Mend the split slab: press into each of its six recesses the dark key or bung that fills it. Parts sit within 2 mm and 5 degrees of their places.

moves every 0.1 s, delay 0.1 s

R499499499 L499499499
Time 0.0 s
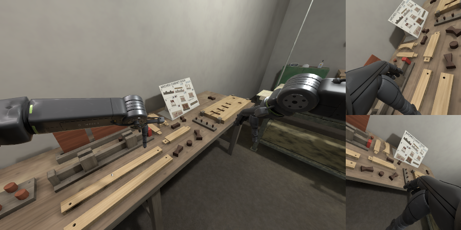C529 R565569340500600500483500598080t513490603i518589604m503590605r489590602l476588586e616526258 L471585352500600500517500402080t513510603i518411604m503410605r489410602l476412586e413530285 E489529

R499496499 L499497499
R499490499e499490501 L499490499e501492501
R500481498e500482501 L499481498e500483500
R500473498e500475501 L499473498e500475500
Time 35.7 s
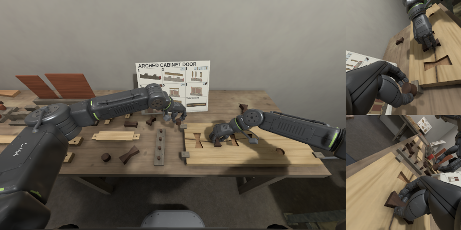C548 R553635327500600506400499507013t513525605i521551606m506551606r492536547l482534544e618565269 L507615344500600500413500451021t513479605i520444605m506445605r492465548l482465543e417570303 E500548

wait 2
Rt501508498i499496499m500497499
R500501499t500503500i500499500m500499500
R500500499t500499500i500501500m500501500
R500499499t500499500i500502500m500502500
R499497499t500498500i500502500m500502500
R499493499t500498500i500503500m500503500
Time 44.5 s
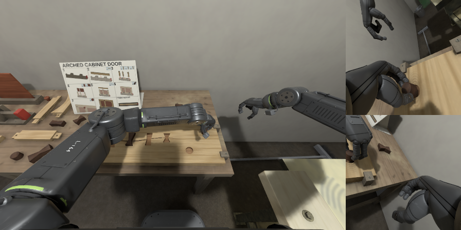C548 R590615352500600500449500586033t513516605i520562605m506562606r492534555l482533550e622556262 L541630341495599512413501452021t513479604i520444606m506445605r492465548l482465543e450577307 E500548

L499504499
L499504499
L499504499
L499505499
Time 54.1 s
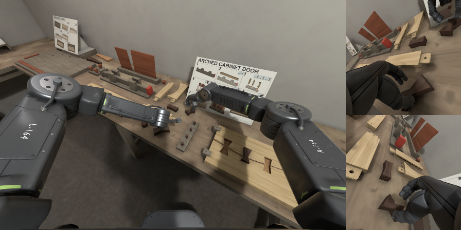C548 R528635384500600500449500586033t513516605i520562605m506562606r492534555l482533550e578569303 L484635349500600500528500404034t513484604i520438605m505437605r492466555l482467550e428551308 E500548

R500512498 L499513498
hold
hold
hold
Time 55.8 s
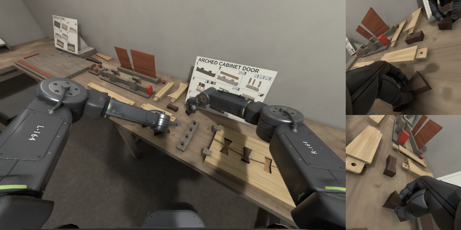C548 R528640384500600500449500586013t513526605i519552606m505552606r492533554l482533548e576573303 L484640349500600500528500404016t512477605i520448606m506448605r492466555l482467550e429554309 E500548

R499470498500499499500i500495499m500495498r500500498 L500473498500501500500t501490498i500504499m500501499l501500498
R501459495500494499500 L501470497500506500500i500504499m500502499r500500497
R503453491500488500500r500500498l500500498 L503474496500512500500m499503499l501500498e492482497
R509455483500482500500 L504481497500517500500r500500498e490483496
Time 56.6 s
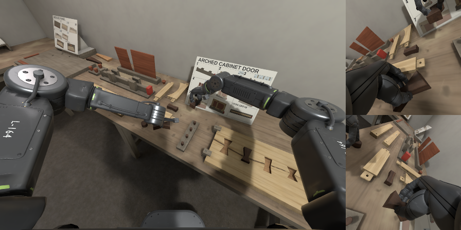C548 R532617376501600501429500570013t513526604i520552606m506552606r492533550l482533545e590563298 L486627348500600500502500400015t513476604i520448606m505448605r492466551l482467546e423544307 E500548

R524496454499478500500e533500475 L504492496500521500500r500500498l500499498
R524499454499478500500r499501499l500501499e530502475 L504492496500521500500
R524500455499477500500 L504492496500521499500
R524500455499477500500 L504492497500521499500r499499499l500499499
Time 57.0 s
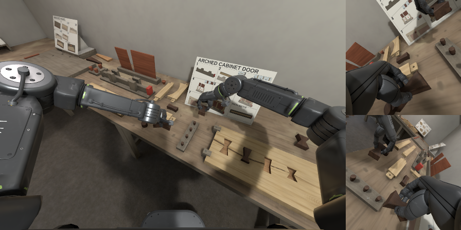C548 R541615360501600501412501548013t513526604i520552605m506552606r492534549l482534544e603562289 L487624347499600500476500403014t512475604i520448606m505448605r492466549l482466544e419542305 E500548

R524500454499478500500 L504493496500521500500e491500496
R524500455499478500500 L505493496500521500500e491499496
R523499457499479500500 L504493496500521500500
R520500462498482500500 L505493496500521500500r500499499e498494498
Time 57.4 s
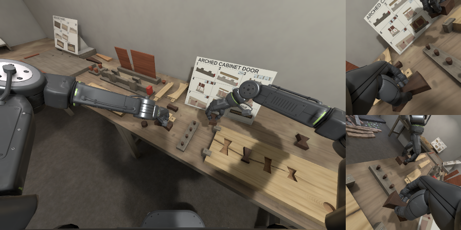C548 R550614344501600501402501522013t513526604i520552605m506552606r491535548l482535544e612563279 L489622346500600500451500413014t512475604i520448606m505448605r491465548l482465544e415540303 E500548

R515500470499486500500 L505494495500521500500e497496498
R509500482499491500500 L505495495500521499500e498499499
L505495495500521499500e498500499
L505495496500521500500e500500500
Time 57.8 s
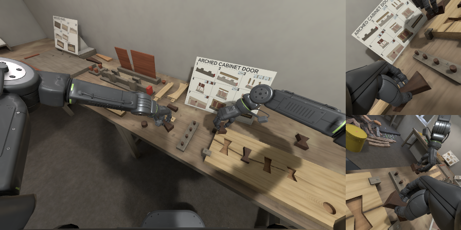C548 R556615333501600501400501503013t513526604i520552605m506552606r491535548l482535544e617562272 L491620345500600500429500429014t512475604i520448606m505448605r491465547l482465543e414539303 E500548

L505494496500521500500e498505500
L506494495500521500500
L506495494500522500500
L506495494500522500500
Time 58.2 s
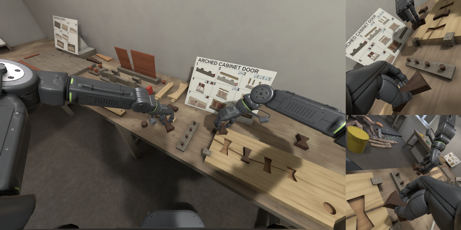C548 R556615332501600500400501502013t513526604i520552605m506552606r491535548l482535544e617562272 L493618343500600500413500450014t512475604i520448606m505448605r491465547l482465543e414540302 E500548

L506495495500522500500
L506495494500521499500
L506495494500521499500
L506495494500522499500
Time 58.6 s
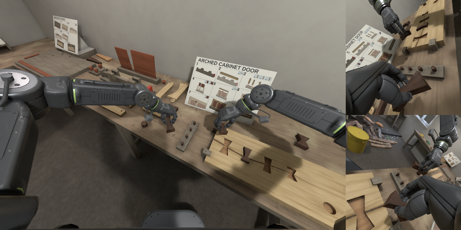C548 R556615332501600500400501502013t513526604i520552605m506552606r491535548l482535544e617562272 L496616342499600500403499476014t512475604i520448606m505448605r491465547l482465543e413546303 E500548

L505495495500521500500
L504496496501514500500e506508503
Le504502502
hold
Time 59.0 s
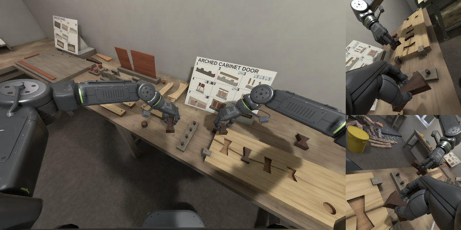C548 R556615332501600500400501502013t513526604i520552605m506552606r491535548l482535544e617562272 L498615340500600500400500500014t512475604i520448606m505448605r491465547l482465543e414551304 E500548

R499499498
L499500499500500499500
hold
hold
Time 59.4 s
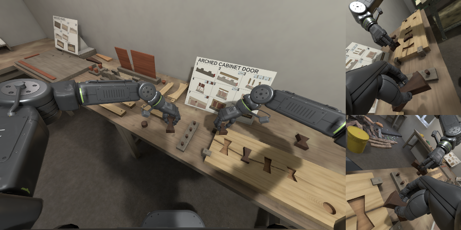C548 R556615332501600500400501502013t513526604i520552605m506552606r491535548l482535544e617562272 L498615340500600500400500501014t512475604i520448606m505448605r491465547l482465543e414551304 E500548

L499499499
B501499493
B502497479
B503495464
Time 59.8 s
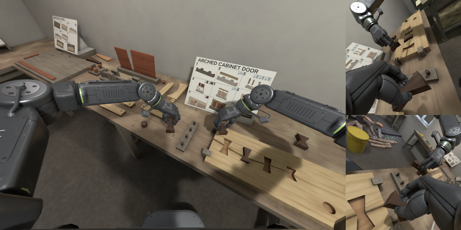C548 R556615332501600500400501502013t513526604i520552605m506552606r491535548l482535544e617562272 L498615340501600500400501501014t512475604i520448606m505448605r491465547l482465543e415552304 E500548

L501499499500500501500 B504493452
L501499499 B505491442
B505490435
B505489430
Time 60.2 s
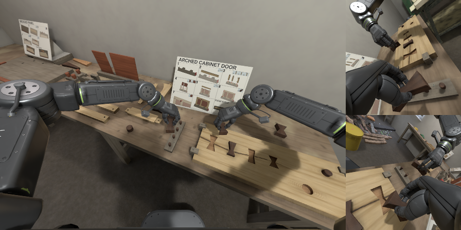C548 R556615332501600500400501502013t513526604i520552605m506552606r491535548l482535544e617562272 L498615340500600500400500502014t512475604i520448606m505448605r491465547l482465543e415551304 E500548

B506489428
B506490430
B505491435
B504492443
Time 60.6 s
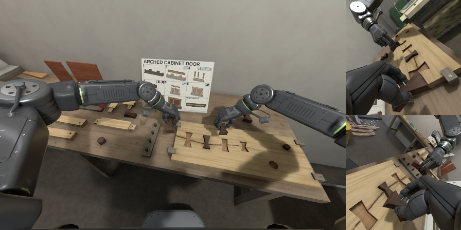C548 R556615332501600500400501502013t513526604i520552605m506552606r491535548l482535544e617562272 L498615340500600500400500502014t512475604i520448606m505448605r491465547l482465543e414551304 E500548

B504493454
B503495467
B502497481
hold
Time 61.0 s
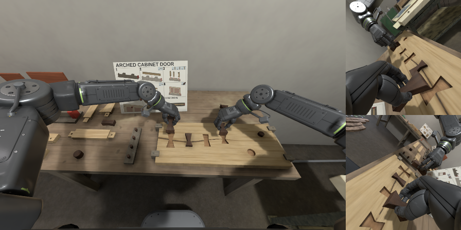C548 R556615332501600500400501502013t513526604i520552605m506552606r491535548l482535544e616562272 L498615340500600500400500502014t512475604i520448606m505448605r491465547l482465543e414551304 E500548

hold
hold
hold
hold
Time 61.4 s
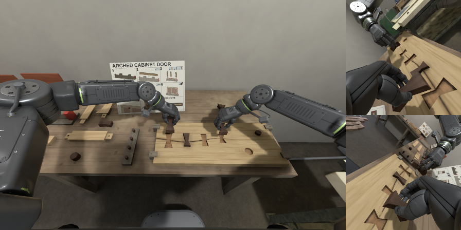C548 R556615332501600500400501502013t513526604i520552605m506552606r491535548l482535544e617562272 L498615340500600500400500501014t512475604i520448606m505448605r491465547l482465543e415551304 E500548

hold
hold
hold
R502502498 L501501489
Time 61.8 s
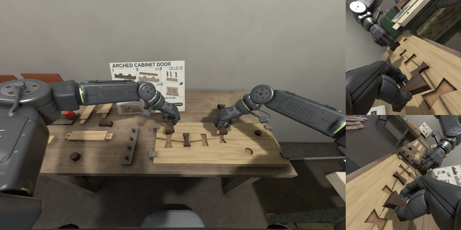C548 R556615332501600500400501502013t513526604i520552605m506552606r491535548l482535544e617562272 L498615340500600500400500501014t512475604i520448606m505448605r491465547l482465543e414551304 E500548

R504506498500499501500 L503503479500499500500
R504510498 L504503473500498500500
R502512498 L504504474
R500512498 L502507483
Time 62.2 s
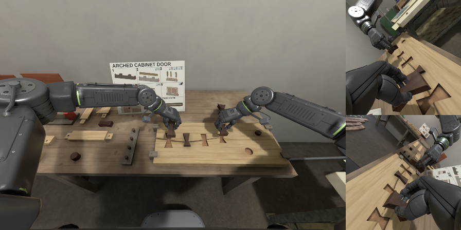C548 R557617332500600500400500501013t513526604i520552605m506552606r491535548l482535544e617563271 L499616333500600500400500500014t512475604i520448606m505448605r491465547l482465543e413550303 E500548

R499509499 L501511491
R499505499 L500511497
L499509499e502503501
R499500499 L499505499
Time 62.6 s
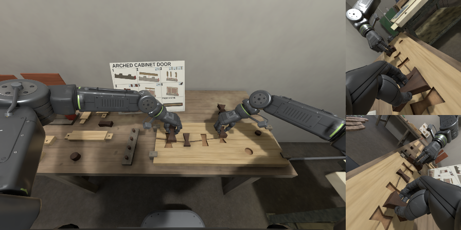C548 R557621332500600500400500501013t513526604i520552605m506552606r491535548l482535544e617565271 L500620330500600500400500500014t512475604i520448606m505448605r491465547l482465543e413551303 E500548

hold
Li499506498m500503499
hold
hold
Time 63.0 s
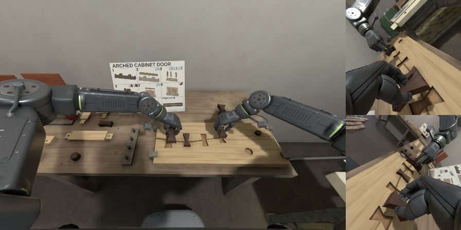C548 R557621332500600500400500501013t513526604i520552605m506552606r491535548l482535544e617565271 L500621330500600500400500500014t512475604i520449606m505448605r491465547l482465543e413551304 E500548

R502503499501500500500 L496504499
R506508499 L493508499499499499500
R509513499502500500500 L491513499
R509515499 L490515499
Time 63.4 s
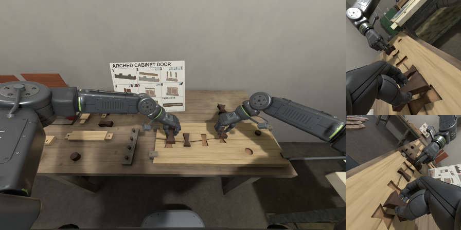C548 R559623332500600501400500501013t513526604i520552605m506552606r491535548l482535544e617565271 L498623330501600499400501499014t512475604i520449605m505448605r491465547l482465543e412552303 E500548

R508515499501500501500 L491515499499500499500
R506514499501500501500 L493514499
R504511499 L495511499
R501509499 L497509499
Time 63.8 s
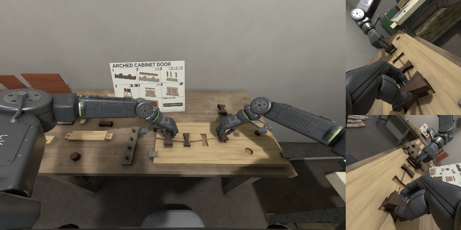C548 R561629332499600502400499501013t513526604i520552605m506552606r491535548l482535544e618567269 L496629330502600498400502499014t512476604i520449605m505448605r491465547l482465543e410557302 E500548

R500507499 L499507499
R499506499 L500505499
R500504499 L500504499
R499503499 L499504499
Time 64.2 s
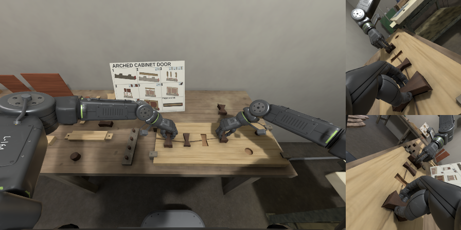C548 R562632332499600502400499501013t513526604i520552605m506552606r491535548l482535544e617568269 L495631330502600498400502499014t512476604i520449605m505448605r491465547l482465543e411559302 E500548

R499503499 L499504499
R499503499 L499504499
hold
hold
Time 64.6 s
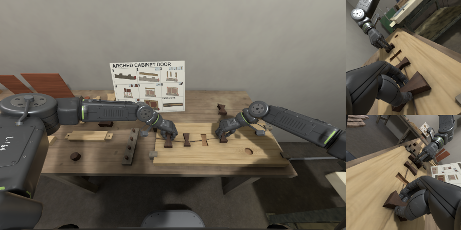C548 R562633332499600502400499501013t513526604i520552605m506552606r491535548l482535544e617569270 L495633330502600498400502499014t512475604i520449605m505448605r491465547l482465543e411560302 E500548

hold
R499502499 L499499498
R499504499 L499499497
R499506499 L499499497499500500500
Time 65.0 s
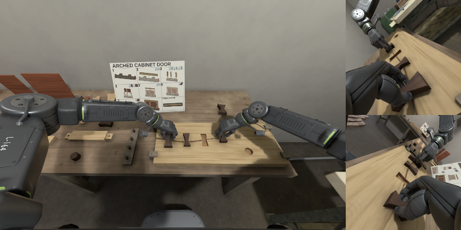C548 R562634332499600502400499501013t513526604i520552605m506552606r491535548l482535544e617569270 L495633330502600498400502499014t512476604i520449605m505448605r491465547l482465543e411560302 E500548

R499506499 L500500498498500500500
L500500499497500500500
R500501499 L500501500497500500500
L500502500
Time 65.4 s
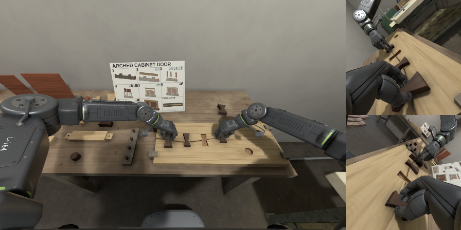C548 R562635332499600502400499501013t513526604i520552605m506552605r491535548l482535544e617570270 L495633330501600496400501499014t512476604i520449605m505448605r491465547l482465543e411560302 E500548

L500504499499500500500
L499505499
L499506499e504502502
hold
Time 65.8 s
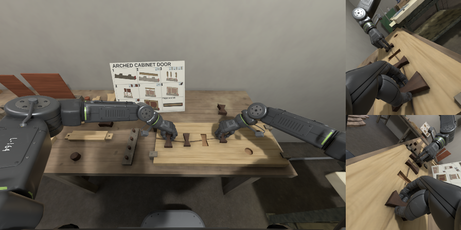C548 R562635332499600502400499501013t513526604i520552605m506552605r491535548l482535544e617570270 L495635330501600494400501499014t512476604i520449605m505448605r491465547l482465543e412562302 E500548

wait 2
Rt502507498i500497499r500501500 Lt501494499i500504499m500502500
R499500499t501502500i500499500m500499500r500501500 Lt500498500i500501500m500501500
R499499499t500499500i500501500m500501500r500499500 L499499499t500501500i500499500m500499500
R500498499t500499500i500501500m500502500r500499500 L499498499t500501500i500499500m500499500
R500496499t500498500i500502500m500502500 L499496499t500502500i500498500m500498500
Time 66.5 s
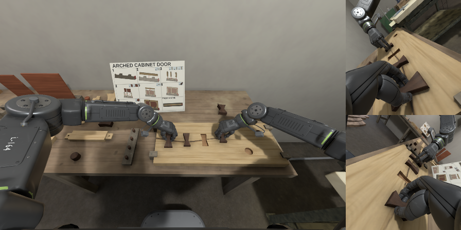C548 R562635332499600502400499501015t513525605i520553606m506552606r491535548l482535544e616570270 L495635330501600494400501499016t512477605i520448606m505447605r491465547l482465543e412561303 E500548

R499492499t500498500i500503500m500503500 L500492499t500502500i500497500m500497500
R499481499t500495500i500506500m500506500r500500501l500500501 L500482499500497500500t500505500i500493500m500494500r500500501l500500501
R497470498t500490500i500511500m500511500r500499503l500498502e504487498 L498472499500494500500t501508500i500489500m500491500r500501504l500501503
R488460496500501500500t500485500i500514500m500515500l500498505e504484499 L492464500500488500500i500491500m500492500r500501503
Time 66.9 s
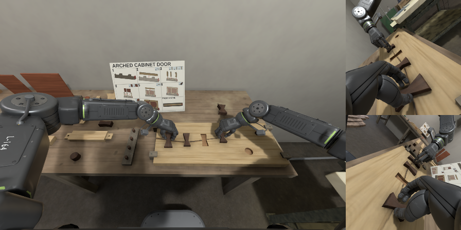C548 R562631332499600502400499501023t513521605i520557606m506557606r492535548l482535544e617569269 L495631330501600494400501497024t511480605i520443606m505443605r492465548l482465544e411559302 E500548

R475456493500502500500t500489500r500501504e501483504 L485462503501483500500t501504500r500501506l501502503
R459464490500503500500r500500504e496489510 L475467506501479500500l501501503
R447476487499503500500 L466475508501478500500
R440489485499503500500r500499502l501500501 L459485510500478500500r500500502
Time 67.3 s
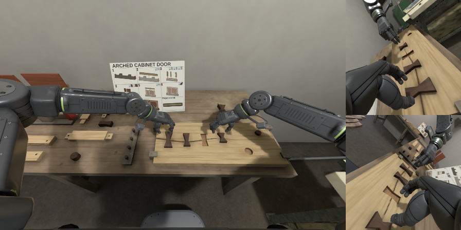C548 R552617330499600503400499504048t513509605i520569606m506570606r492534553l482533548e618563270 L489619332502600496403501475037t512485605i520436606m505436605r492466554l482467548e405548299 E500548

R438496485r500500502l501500501 L457492511500479501500l500500501e476485479
R437499485500502500500 L456496511500479501500l500500501
R438499484500503500500l500500501 L457498511501479501500l500500501e477497478
R438499484500503501500 L456499511501478501500l500500501e476506477
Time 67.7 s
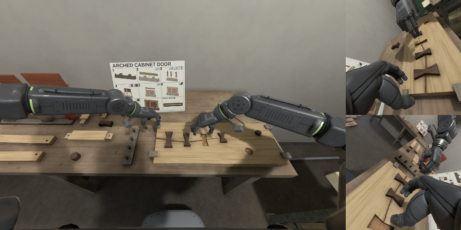C548 R529615325500600502400500507049t513509605i520570605m506571606r492534555l482533549e612564279 L474615337503600497414501450037t512486605i520436606m505436605r492466555l482467549e396542291 E500548

R438499484500503501500 L456500511501478501500
R437499484500503501500 L456500511500478501500
R438500484499503500500e457504533 L456500511500479501500
R438499484499503500500e454504531 L457499512500479502500
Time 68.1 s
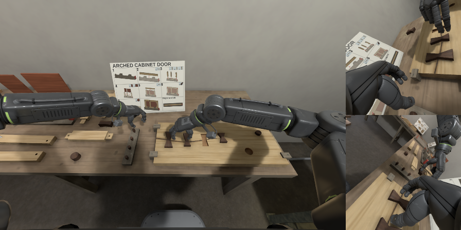C548 R506616320500600501401500511049t513509605i520570605m506571606r492534556l482533550e601566291 L458616341503600498431501428037t513486605i520436606m505436605r492466555l482467550e387544283 E500548

R438499485500503500500e451505528 L457499512501478502500
R439499485500503501500e447504525 L457499511501478502500
R439500485500503501500 L457500511501478501500
R442500485500503501500 L457499511500479501500
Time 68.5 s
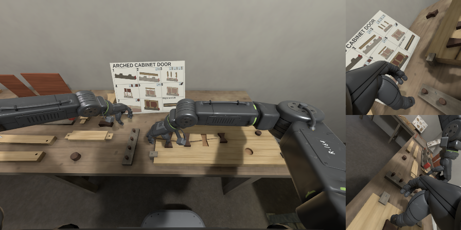C548 R484616315501600500401500515049t513509605i520570605m506571606r492534556l482533550e583567302 L442616346502600499453500412037t513486605i520436606m505436605r492466555l482467550e382545275 E500548

R446499486500503500500 L457499511500479501500
R456499488 L457499511500479502500
R467499491500502501500 L459499511500479502500e497499494
R482500495 L465499510500481502500
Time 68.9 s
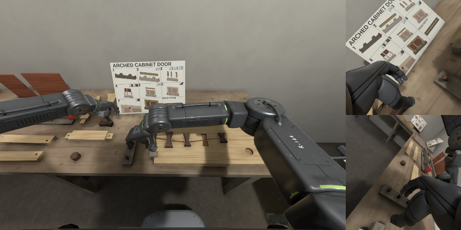C548 R465615310501600500402501517049t513509605i520570605m506571606r492534556l482533550e564569307 L426616351501600499479500402037t513486605i520436606m505436605r492466555l482467550e379547270 E500548

L472498508501485501500
R500499499 L484499504501491501500
R501499499 L493499501
hold
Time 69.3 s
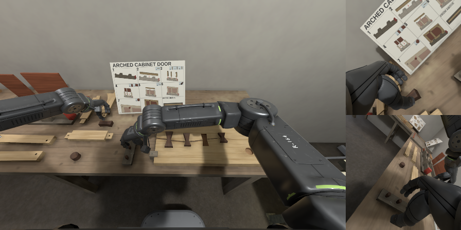C548 R461615310500600500402500518049t513509605i520570605m506571606r492534556l482533550e559570308 L416615354500600500495500400037t513486605i520436606m505436605r492466555l482467550e378547269 E500548

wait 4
R502499499 L502499499
R503500499 L503499499
hold
hold
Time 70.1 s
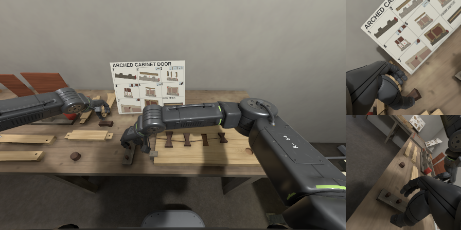C548 R462615310500600500402500518049t513509605i520570605m506571606r492534556l482533550e560570308 L416615354500600500496500400037t513486605i520436606m505436605r492466555l482467550e379547269 E500548

hold
L501499498
B500504500
B500513500
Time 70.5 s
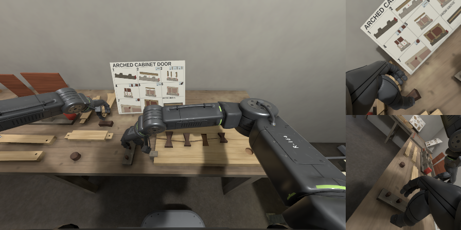C548 R462615310500600500402500518049t513509605i520570605m506571606r492534556l482533550e560570308 L416615354500600500496500400037t513486605i520436606m505436605r492466555l482467550e379547269 E500548

R499499499 B500523499
B500532499
B500540500
B501547500
